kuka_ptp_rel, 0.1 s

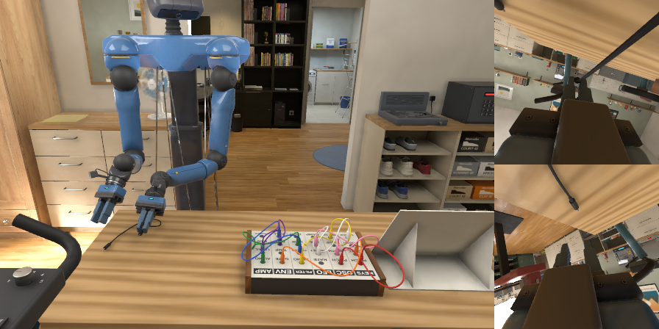R joints -14 -4 116 -24 -69 -135, 552 -186 902, 72 -21 -66, 44 88 19, 28. L joints -38 3 94 -48 -44 -120, 586 -28 891, 93 -6 -37, 2 99 -12, 10. Torso joints 667. Base. Camera 1520 321 1469, -94 0 -35, 0 100 1

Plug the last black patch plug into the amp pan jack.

R: PTP_REL {A1 -2.64, A2 -3.91, A3 -0.39, A4 -4.59, A5 5.89, A6 0.77}
L: PTP_REL {A1 0.47, A2 -1.62, A3 2.00, A4 -0.50, A5 0.58, A6 0.66}
L: GRIP(0.0)
